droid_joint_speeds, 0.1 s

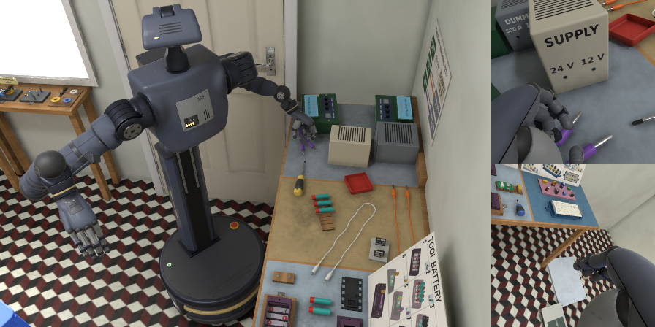R joints -16 70 56 120 81 -98 13, 378 -473 384, 0 0 -100, 100 0 0, 96, tips 15 -12 123, 21 106 124, 4 106 125, -13 107 122, -28 104 102. L joints -65 6 47 123 69 -36 5, 150 462 43, 29 -31 -91, -70 -72 2, 10, tips 17 -29 107, 18 -65 107, 6 -43 74, -10 -40 66, -21 -39 60. Torso joints 761. Base. Camera 1248 -531 1311, -62 39 -68, 59 81 -7

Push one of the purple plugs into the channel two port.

[0.00, 0.00, 0.00, 0.01, 0.00, 0.00, 0.01, 0.00, 0.000, 0.000, 0.000, 0.000, 0.000, 0.000, 0.000, 0.000, 0.000, 0.000, 0.000, 0.000, 0.000, 0.000, 0.000, 0.43, -0.49, 0.19, 0.29, -1.15, -0.51, 1.20, 0.89, 0.000, 0.000, 0.000, 0.000, 0.000, 0.000, 0.000, 0.000, 0.000, 0.000, 0.000, 0.000, 0.000, 0.000, 0.000, 0.001, 0.000, 0.000, 0.00]
